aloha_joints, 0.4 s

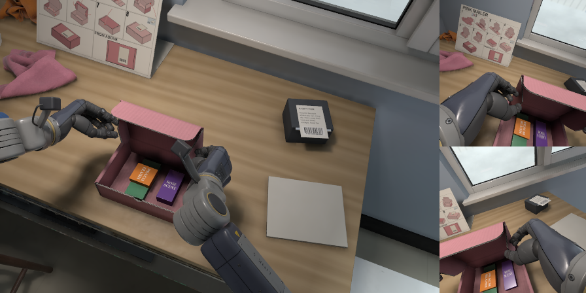R joints 51 58 -89 122 20 -69 115, 495 -59 176, 33 67 -66, 88 -48 -5, 18, tips 16 31 125, 16 65 127, 5 62 125, -10 41 57, -22 41 52. L joints 70 59 -93 127 24 -64 110, 485 139 175, 39 -64 -66, -83 -56 5, 15, tips 18 -30 124, 23 -62 128, 4 -57 124, -12 -56 120, -28 -57 110. Torso joints 529. Base. Camera 122 -223 807, 55 16 -82, 38 -92 8
[1.216, 1.024, -1.622, 2.219, 0.425, -1.120, 1.917, 0.16, 0.018, -0.030, 0.124, 0.023, -0.062, 0.128, 0.004, -0.057, 0.124, -0.012, -0.056, 0.120, -0.028, -0.057, 0.110, 0.890, 1.014, -1.553, 2.132, 0.355, -1.207, 2.002, 0.18, 0.016, 0.031, 0.125, 0.016, 0.065, 0.127, 0.005, 0.062, 0.125, -0.010, 0.041, 0.057, -0.022, 0.041, 0.052, 0.529, 0.000, 0.000, 0.000]

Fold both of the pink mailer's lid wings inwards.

[1.326, 1.271, -1.693, 2.085, 1.019, -0.640, 1.366, 0.56, 0.015, -0.016, 0.124, 0.020, -0.091, 0.121, 0.004, -0.076, 0.125, -0.012, -0.078, 0.121, -0.027, -0.080, 0.109, 1.040, 1.196, -1.625, 2.027, 0.869, -0.738, 1.496, 0.53, 0.015, 0.016, 0.124, 0.026, 0.086, 0.122, 0.006, 0.078, 0.125, -0.010, 0.040, 0.065, -0.022, 0.040, 0.057, 0.529, 0.000, 0.000, 0.000]
